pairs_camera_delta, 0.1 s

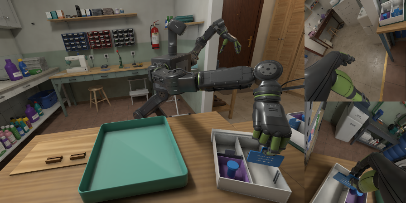R 338 139 409, 8 91 42, -31 42 -85, 0, tips 15 39 124, 23 53 126, 6 53 125, -10 43 56, -22 41 51. L 577 -370 1061, 8 91 41, -75 -22 63, 96, tips 15 12 123, 21 -106 124, 4 -106 125, -13 -107 122, -28 -104 102. Base. Camera 465, -8 -91 -42

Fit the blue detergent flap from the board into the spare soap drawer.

R: position x=-3 y=+2 z=-1 rotation rx=+0.1 ry=+0.1 rz=-0.2 thumb thumb_x=+2 thumb_y=+16 thumb_z=-6 index index_x=-2 index_y=-9 index_z=-3 middle middle_x=-1 middle_y=-8 middle_z=-4 ring ring_x=+0 ring_y=+0 ring_z=+0 little little_x=+1 little_y=-1 little_z=+1 | L: position x=-4 y=+0 z=-3 rotation rx=+0.2 ry=+0.1 rz=-0.2 | base forward=-1 left=-1 turn_left=-0.1
